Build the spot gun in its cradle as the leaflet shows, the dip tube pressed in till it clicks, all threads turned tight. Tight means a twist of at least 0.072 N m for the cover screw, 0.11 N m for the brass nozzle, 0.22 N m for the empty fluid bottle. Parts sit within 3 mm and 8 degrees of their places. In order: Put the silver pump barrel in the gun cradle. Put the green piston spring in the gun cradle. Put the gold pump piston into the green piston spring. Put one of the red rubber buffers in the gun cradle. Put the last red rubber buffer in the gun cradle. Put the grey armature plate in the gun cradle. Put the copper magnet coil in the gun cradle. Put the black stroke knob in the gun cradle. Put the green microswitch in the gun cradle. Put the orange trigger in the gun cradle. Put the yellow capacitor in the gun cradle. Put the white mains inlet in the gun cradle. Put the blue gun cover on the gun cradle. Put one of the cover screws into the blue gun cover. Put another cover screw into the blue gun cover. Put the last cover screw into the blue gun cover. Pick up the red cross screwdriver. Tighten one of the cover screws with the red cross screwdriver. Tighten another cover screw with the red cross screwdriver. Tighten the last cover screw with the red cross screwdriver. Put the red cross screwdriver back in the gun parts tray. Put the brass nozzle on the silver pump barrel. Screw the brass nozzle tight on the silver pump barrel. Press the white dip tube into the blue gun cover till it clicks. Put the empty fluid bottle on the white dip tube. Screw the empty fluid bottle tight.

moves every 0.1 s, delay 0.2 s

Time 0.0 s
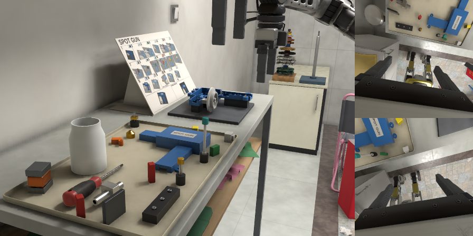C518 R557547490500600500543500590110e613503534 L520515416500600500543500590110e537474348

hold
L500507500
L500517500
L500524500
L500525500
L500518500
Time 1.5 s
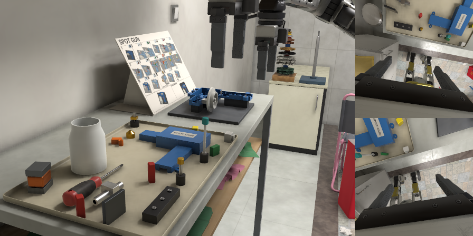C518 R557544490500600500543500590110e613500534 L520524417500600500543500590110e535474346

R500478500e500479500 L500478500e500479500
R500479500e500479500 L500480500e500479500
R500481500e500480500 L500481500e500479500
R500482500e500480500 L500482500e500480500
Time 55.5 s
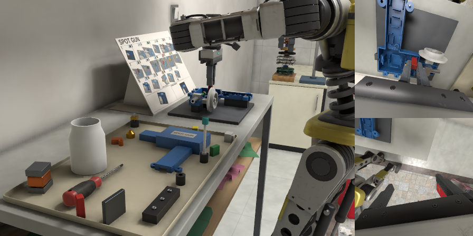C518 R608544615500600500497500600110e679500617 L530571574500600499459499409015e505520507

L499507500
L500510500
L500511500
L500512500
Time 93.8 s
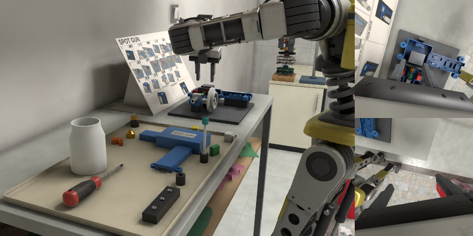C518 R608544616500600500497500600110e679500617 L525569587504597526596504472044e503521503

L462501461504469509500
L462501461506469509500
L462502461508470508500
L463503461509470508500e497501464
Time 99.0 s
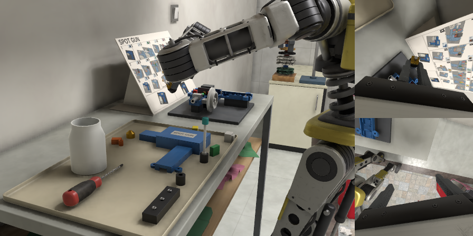C518 R608544615500600500497500600110e679500617 L497567562466584543471447580019e498533469

L538495542509486472500
L538497542507487471500e514514534
L537500541506487470500e516513532
L536507540504487470500e520516530
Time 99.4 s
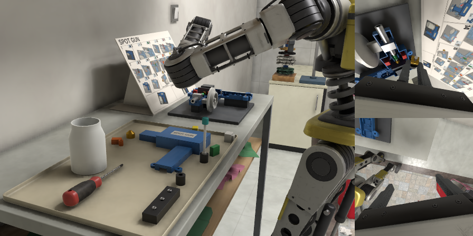C518 R608544615500600500497500600110e679500617 L514564580493585553434456561019e503540484

L534513537502488472500e523517528
L524516526501492481500
L512517513500496490500
L505513505500498496500
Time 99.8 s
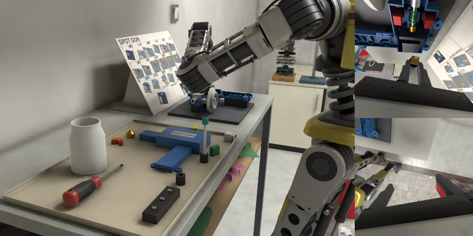C518 R608544616500600500497500600110e679500617 L530567598520579558411490544019e512547498

L502507503500499498500
L501504502
hold
L500501500
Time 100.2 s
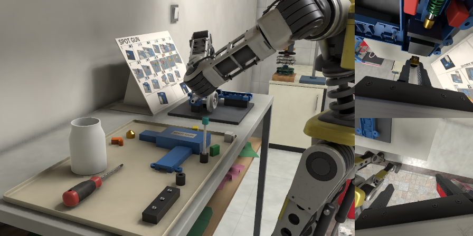C518 R608544615500600500497500600110e679500617 L534573602525577559408500540019e516550500

hold
hold
hold
L500500500505500498500
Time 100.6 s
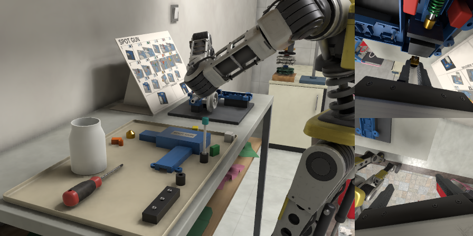C518 R608544615500600500497500600110e679500617 L534573602525577559408500540019e516550500

L500501500508500496500
L499505500506500497500
L500508501
L500508500
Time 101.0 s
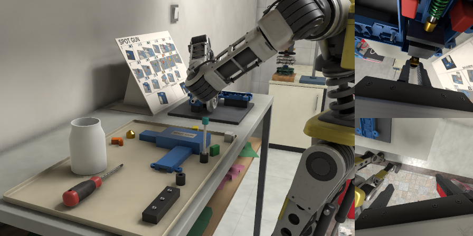C518 R608544615500600500497500600110e679500617 L534574602528571564408500540019e517552498

L500505500
L499504500
L500505500
hold
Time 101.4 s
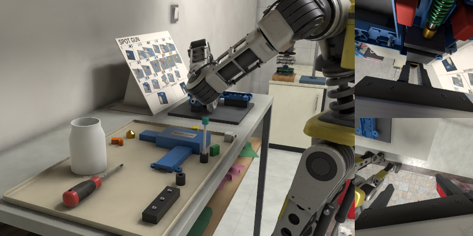C518 R608544615500600500497500600110e679500617 L534576602528571565408500540019e517554496

hold
L500502500
L500500500
L500499500
hold
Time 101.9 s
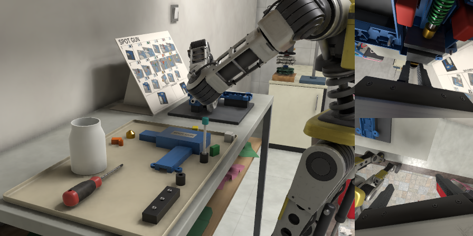C518 R608544615500600500497500600110e679500617 L534576602529570565408500540019e518554496

hold
L500500501
L500501501
L500502500
L500503500
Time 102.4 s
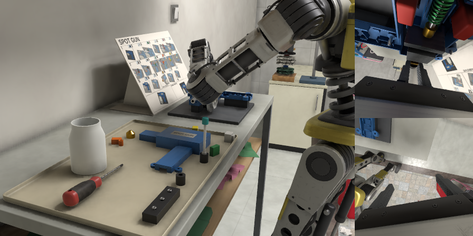C518 R608544615500600500497500600110e679500617 L534576602528571565408500540019e517554497

L500504500
L500505500
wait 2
L500502500
L500500500
L500499499
